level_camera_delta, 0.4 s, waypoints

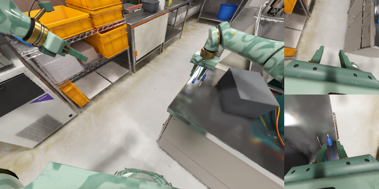R 298 384 432, -3 100 -2, -79 -1 61, 32. L -254 231 382, 38 80 46, 77 0 -64, 50. Base. Camera 427, 0 79 61, 100 0 0

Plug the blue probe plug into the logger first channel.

R508515500500503499500 L500500500 B500500500
